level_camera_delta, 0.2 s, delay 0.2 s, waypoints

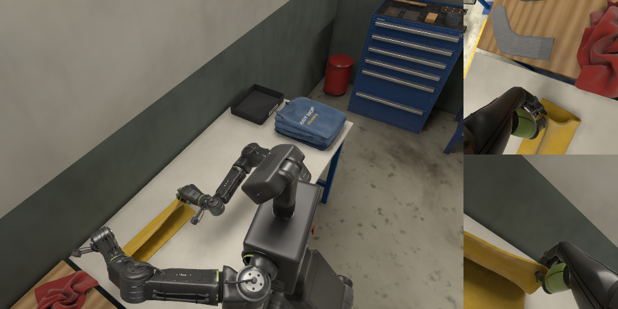R -297 1194 856, -48 80 36, -64 -59 49, 0, tips 15 43 122, 21 57 124, 4 56 124, -13 53 122, -28 55 109. L -525 1194 561, -21 82 53, -31 -57 76, 0, tips 14 -43 122, 21 -57 125, 4 -56 124, -13 -53 121, -28 -55 109. Base. Camera 1294, -4 73 69, 100 6 0

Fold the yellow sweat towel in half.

R508524493502501502500t501508497i500494498m500499499r500501500l500501500 L506524495503500501500t503490496i499507497m500502499r500499500l500499500 B500501500
